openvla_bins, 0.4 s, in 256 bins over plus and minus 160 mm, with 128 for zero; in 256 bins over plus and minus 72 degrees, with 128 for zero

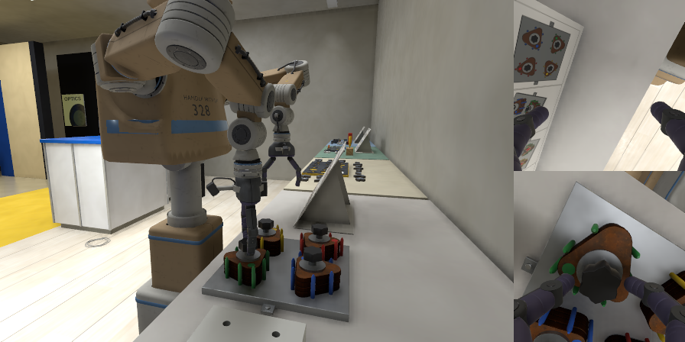R -18 155 637, 1 99 17, -18 -17 97, 49, tips 0 -33 146, 0 32 146. L 87 43 1034, 0 99 17, -99 2 -12, 102, tips 0 60 146, 0 -59 147. Base. Camera 352, 0 -99 -17

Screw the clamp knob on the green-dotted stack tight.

128 128 128 128 44 113 99 128 128 128 128 128 128 128 128 128 128 128 128 206 128 128 128 128 128 128 128 128 128
